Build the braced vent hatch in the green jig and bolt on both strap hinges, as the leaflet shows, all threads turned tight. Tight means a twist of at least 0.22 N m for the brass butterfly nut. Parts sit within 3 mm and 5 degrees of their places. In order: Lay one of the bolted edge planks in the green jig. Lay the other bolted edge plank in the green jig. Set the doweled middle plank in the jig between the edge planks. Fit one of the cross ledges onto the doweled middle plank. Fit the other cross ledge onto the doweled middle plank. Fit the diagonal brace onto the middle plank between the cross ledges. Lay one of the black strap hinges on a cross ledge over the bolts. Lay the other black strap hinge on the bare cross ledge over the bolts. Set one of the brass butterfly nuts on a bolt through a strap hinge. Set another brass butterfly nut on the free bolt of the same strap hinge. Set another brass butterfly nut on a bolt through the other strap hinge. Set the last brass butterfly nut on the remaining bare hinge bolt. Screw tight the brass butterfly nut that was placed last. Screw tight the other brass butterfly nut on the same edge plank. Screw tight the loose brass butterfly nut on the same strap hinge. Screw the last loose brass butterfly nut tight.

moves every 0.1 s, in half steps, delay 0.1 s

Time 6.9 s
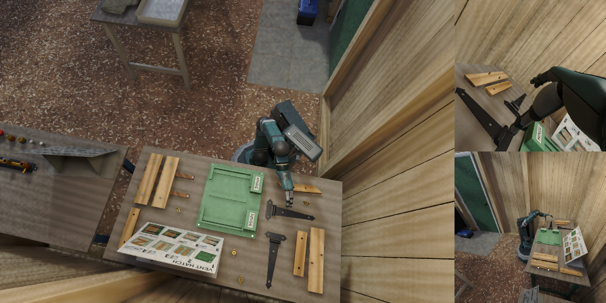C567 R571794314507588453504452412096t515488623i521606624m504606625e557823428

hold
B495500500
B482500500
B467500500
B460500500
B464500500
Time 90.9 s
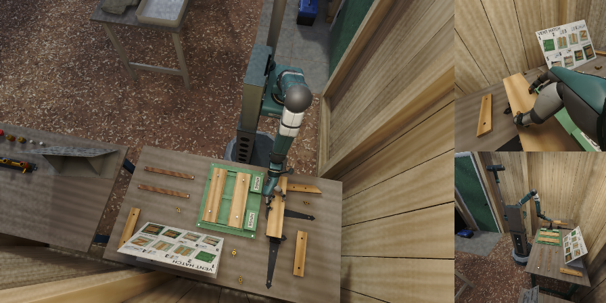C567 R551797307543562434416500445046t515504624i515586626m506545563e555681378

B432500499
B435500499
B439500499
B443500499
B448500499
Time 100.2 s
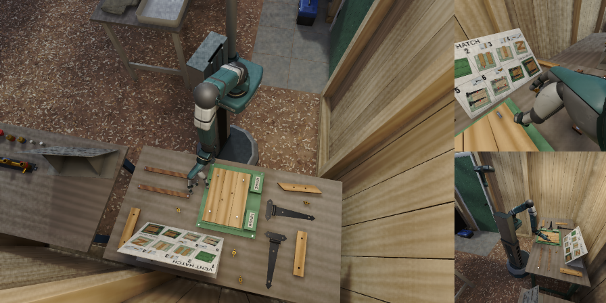C567 R455807329520561423403500474044t515506624i515587626m506543575e476690389

R500500500500500500500 B500500428
B500500433
B500500441
B501500451
B501500462
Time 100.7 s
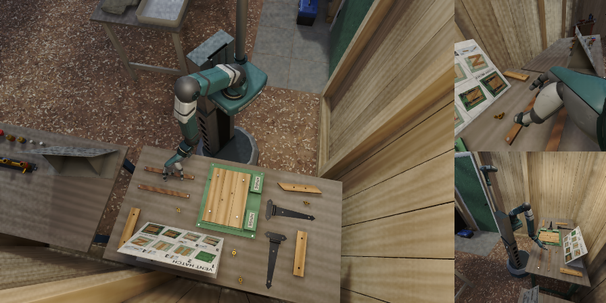C567 R424807344500561421400500499044t515506624i515587626m506543575e460690397

R501500498 B500500474
B500500488
R502500501
R503500500
hold
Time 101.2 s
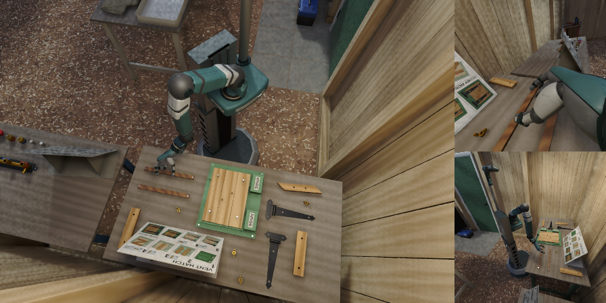C567 R418807349495561421400500506044t515506624i515587626m506543575e457690398

hold
hold
B505500496
B515500488
B528499478
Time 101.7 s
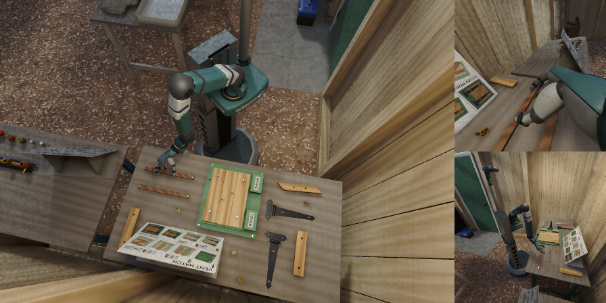C567 R418807348495561421400500506044t515506624i515587626m506543575e458690397

B541499469
R501500498 B551498463
B557498457
B560497454
B561497455
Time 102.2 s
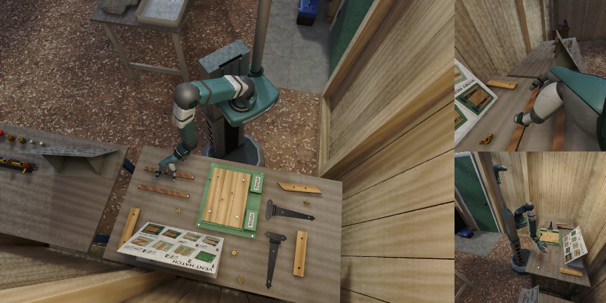C567 R419807340484561422402500520044t515506624i515587626m506543575e465690381

B558498458
B551498464
B541499469
R498500503 B530499478
B517500487
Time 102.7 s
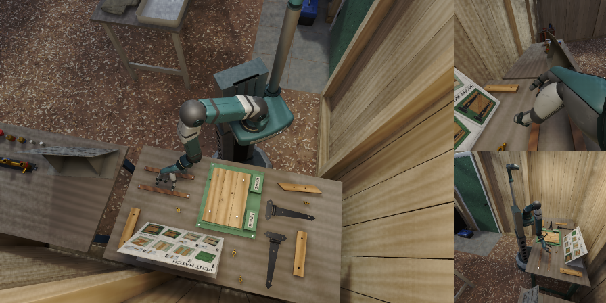C567 R418807330474561425406500533044t515506624i515587626m506543575e469690367

R500500500
hold
hold
hold
R501500498
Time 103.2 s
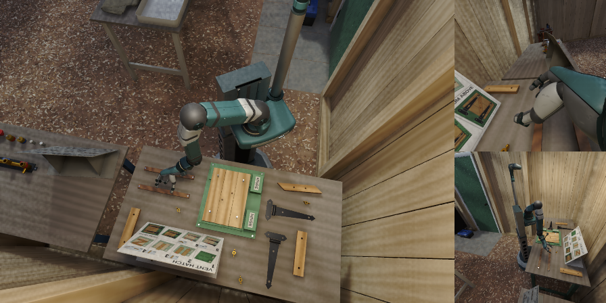C567 R418807329472561425406500535044t515506624i515587626m506543575e470690364

hold
hold
hold
hold
R483500490
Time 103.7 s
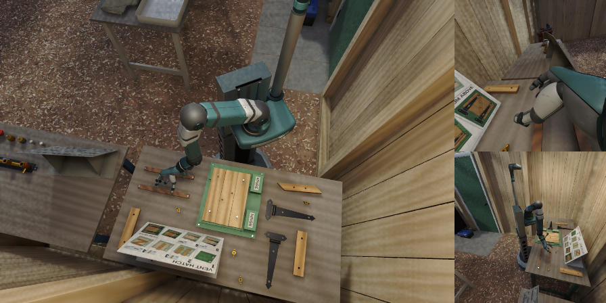C567 R418807329472561426406500535044t515506624i515587626m506543575e470690365

R463500480503498500500
R442500467504498498500
R424498459504498498500
R405500450506496499500
R392502440507496498500
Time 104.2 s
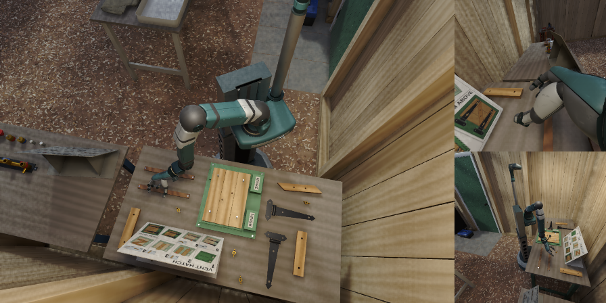C567 R406807322474563426406500533044t515506624i515587626m506543575e469692363

R391508432507494498500
R396518426506494499500
R409530421506492499500
R425540420506490499500
R442544427506492499500
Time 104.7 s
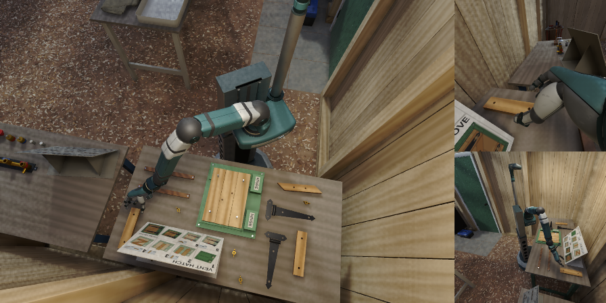C567 R377813299481568429404500527044t515506624i515587626m506543575e463713356

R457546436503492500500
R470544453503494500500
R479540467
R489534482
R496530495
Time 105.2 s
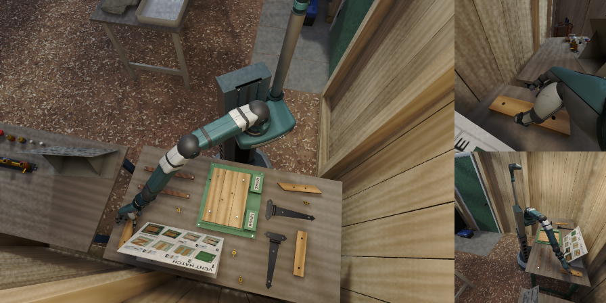C567 R369824285485570430402501522044t515506624i515587626m506543575e461730352

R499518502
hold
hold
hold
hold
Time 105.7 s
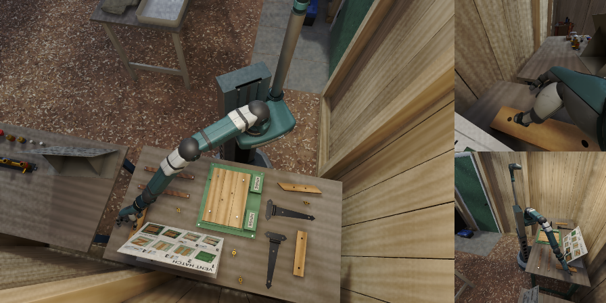C567 R368828285485570430402500521044t515506624i515587626m506543575e461735352

R506488509503498500500
R510478520506498499500
R522472531507498498500
R533472537508498499500
R540482537508498499500
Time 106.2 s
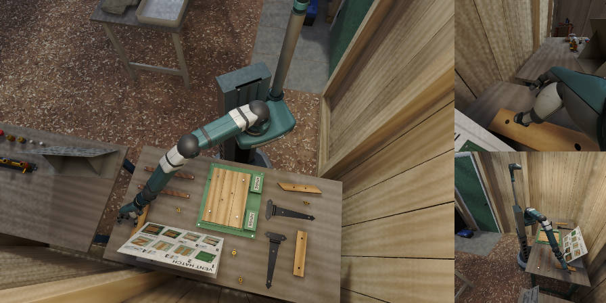C567 R371823290486573433402500521044t515506624i515587626m506543575e462723354

R544496535
R537512525504498498500
R522524514
R511526506
R504524501
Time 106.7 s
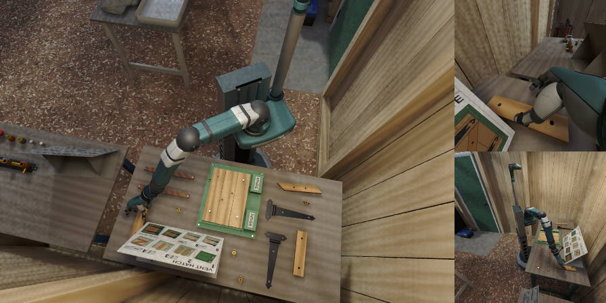C567 R380825297487576436402500519044t515506624i515587626m506543575e462718355

R500514500
hold
R500500500
hold
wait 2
R505510504500500500500
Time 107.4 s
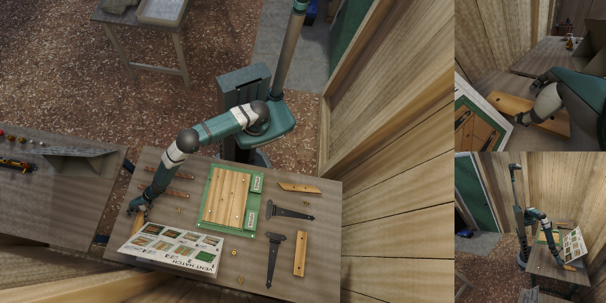C567 R380828297487576436402500519044t515506624i515587626m506543575e462720354

R511522508
R512528507
R508530503
R503528502
R502522501
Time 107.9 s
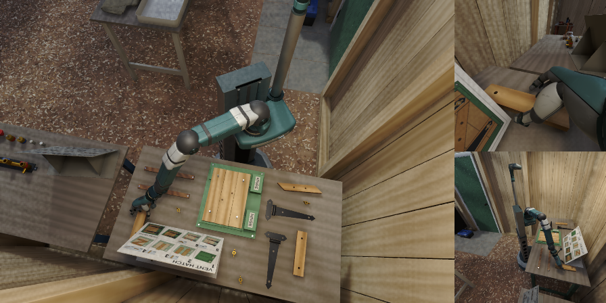C567 R382834298487576436402500519044t515506624i515587626m506543575e461724354

hold
R500502500
Rt500504500i500496500
hold
Rt500504500i500496500
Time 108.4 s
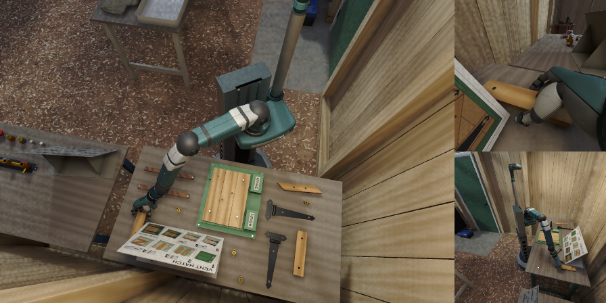C567 R382836298487576436402500519041t515508624i515585626m506543575e461726354

Rt500504500i500496500
Ri500495500
Rt500503500
Rt500503500i500495500
Rt500504500i500495500
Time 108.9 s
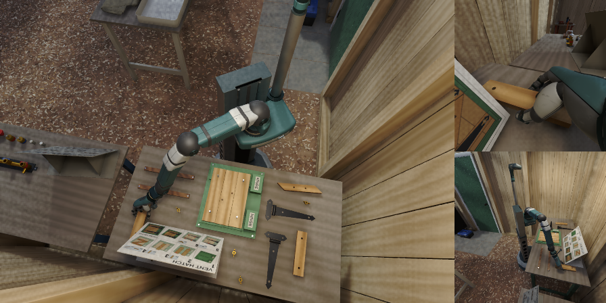C567 R382836298487576436402500519033t515513624i515579626m506543575e461726354

Rt500504500i500494500
Ri500496499
Rt501513498i501486497m500500497
Rt502523495i503477494
Rt502527494i503475493m500500497
Rt502528494i503474493m500500497
Rt502527494i503473493m500500497
Rm500500497
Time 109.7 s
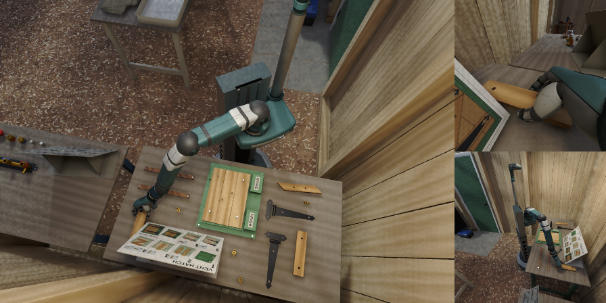C567 R382836298487576436402500519028t515516624i515575625m506544571e461726354

Rm500500497
hold
R500494500i503474493m500500497
R500484500
R500470500m500500497
R500458503
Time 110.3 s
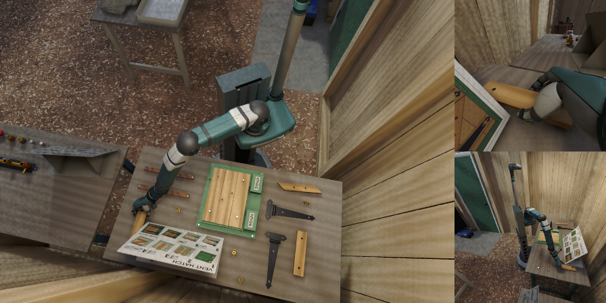C567 R382834298487576436402500519028t515516624i515575625m506544565e461723354

R499442514500502500500
R502428531500504503500m500501499
R508424560499506504500
R517424582500510507500
R545428570500506507500
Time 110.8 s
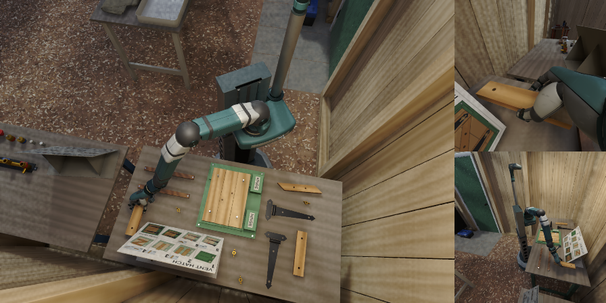C567 R383817309483575436403497523029t515516624i515574625m506545563e464704361

R574436537499500504500
R599452494500492500500
R612468463501486496500
R613476454502484494500
R609478456501484496500
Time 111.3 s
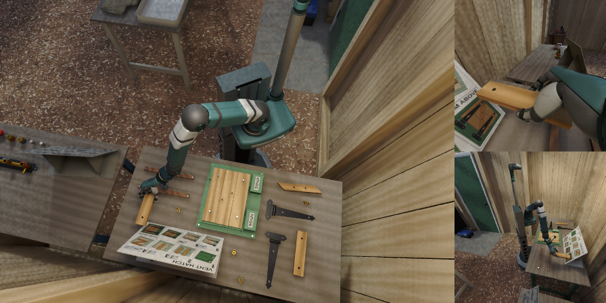C567 R406803312485575435402496518029t515516624i515574625m506545563e476685361

R599480464501486496500
R587482472501486496500
R573486479501490496500
R557490483500492497500
R544492488500492497500
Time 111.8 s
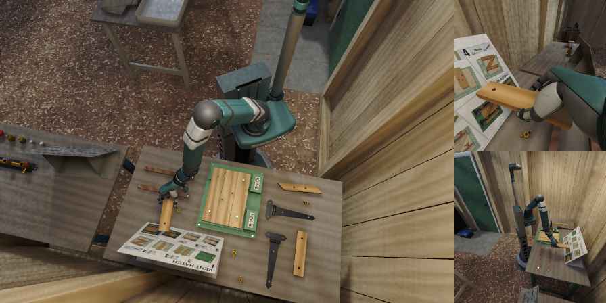C567 R428798306494575435400499508029t515516624i515574625m506545563e484678359

R532492491
R518496493
R508498496500498500500
hold
hold
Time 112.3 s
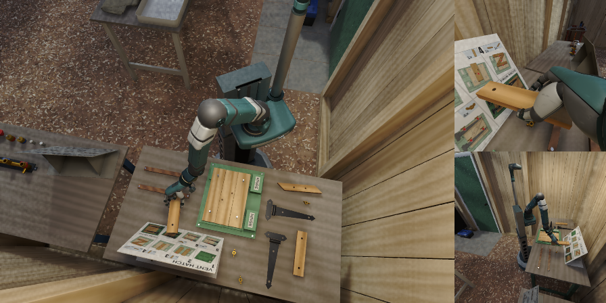C567 R435797305498576435400500504029t515516624i515574625m506545563e488676359

R500500500
B497500503
B491500508
B485500515
B479500522
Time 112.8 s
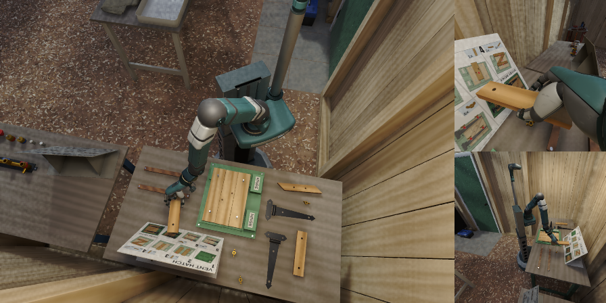C567 R435797306498576435400500503029t515516624i515574625m506545563e488676360

B473499528
R501500498 B468499534
B463499537
B457498541
B452498547
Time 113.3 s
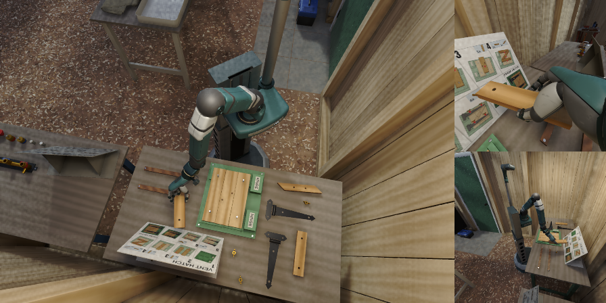C567 R442797312507576435401500490029t515516624i515574625m506545563e486676373

B448497550
B444497554
B439496557
R500498500 B436496559
B434496561
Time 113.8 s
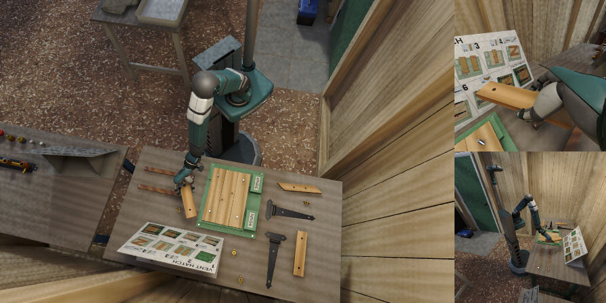C567 R449797323519576437404500471029t515516624i515574625m506545563e482676389

B432495563
Rt501527494 B430495565
R500500500 B428495565
B427495565
B427495566
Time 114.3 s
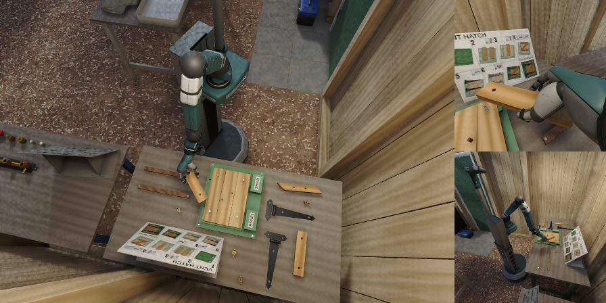C567 R454797339534576444414500448028t514516624i515575625m506545563e470676411

B428495566
B429495566
B430495564
B431495562
B433495560
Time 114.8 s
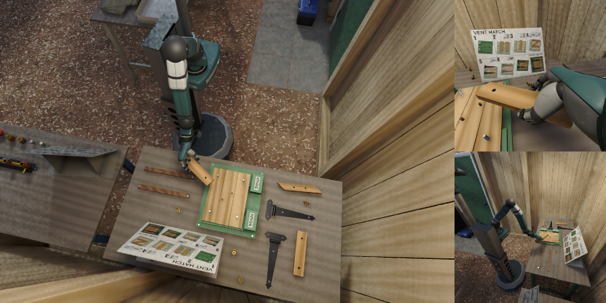C567 R456797357547576455430500428028t514516624i515575625m506545563e452676430

B436496557
B440496554
B443496552
B447497548
R500500500 B451497542
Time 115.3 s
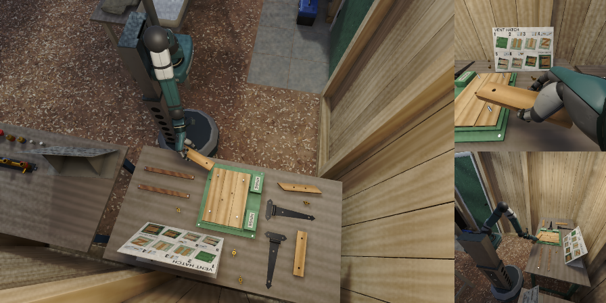C567 R453797373557576467449500414028t514516624i515575625m506545563e430676445

B456497538
B461498533
B467498526
B473499522
R501500498 B478499516
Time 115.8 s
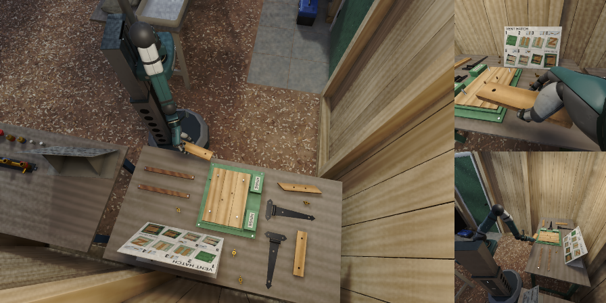C567 R450797381560576475461500408028t514516624i515575625m506545563e419676449

Rt503527493 B484499511
R500500500 B490499506
hold
hold
hold
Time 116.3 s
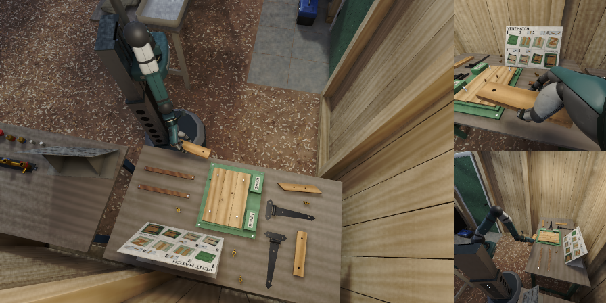C567 R447797382561576476463500407028t514516624i515575625m506545563e413676450

hold
hold
hold
hold
hold
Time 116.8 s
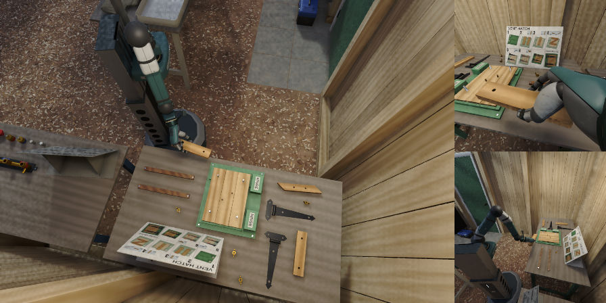C567 R447797383561576476464500407028t514516624i515575625m506545563e414676450

hold
R511504488500498500500 B500500500
R526508475
R544514460501496498500
R557516450500494497500
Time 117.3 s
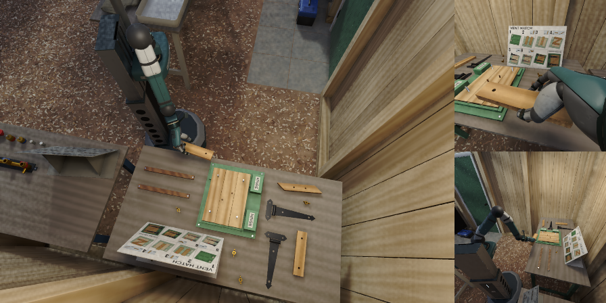C567 R453799378562575478466501406028t514516624i515575625m506545563e416679448

R571520438498492499500
R583524432498490499500
R592526429500490497500
R595524431500490497500t504527494
R593524437500492497500
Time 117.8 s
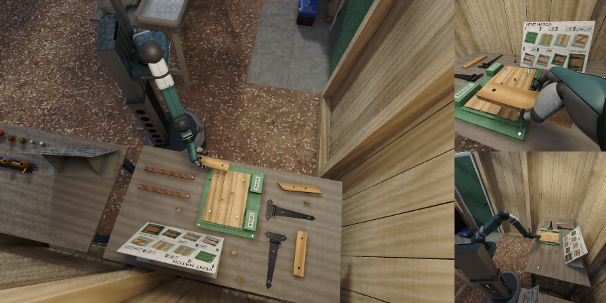C567 R474805362564574482473501404028t514516624i515575625m506545563e424690442

R586522444500492497500
R574522453498494499500
R566522461498494499500
R550524472498496499500
R534526481498498499500
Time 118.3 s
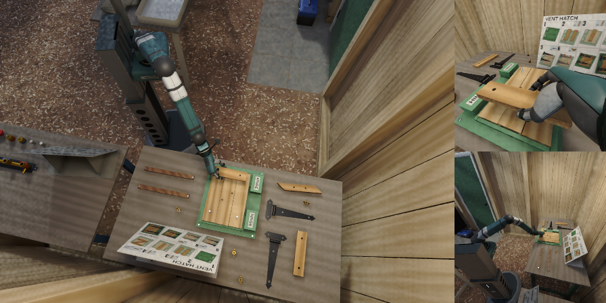C567 R497812349566574487480501402028t515516624i515575625m506545563e435710436

R517526490
R505524496
R500514500
hold
R500500500500500500500
